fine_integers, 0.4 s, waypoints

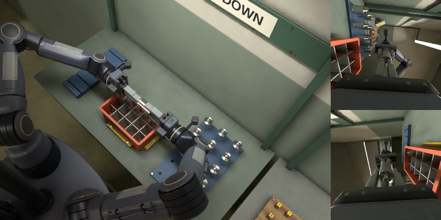R 437 -70 199, 0 100 0, 0 0 -100, 39. L 438 -12 199, 0 -100 0, 0 0 100, 9. Base. Camera 79 -458 1138, 37 32 -87, 69 -72 3
43677,-6999,19895,-15715,-18,-2,3900,43838,-1245,19881,15724,42,-15,862,0,0,0

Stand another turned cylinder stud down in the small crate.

43730,-7220,19858,-15693,-39,17,4989,43765,-973,19890,15710,37,-2,38,-1,10,3
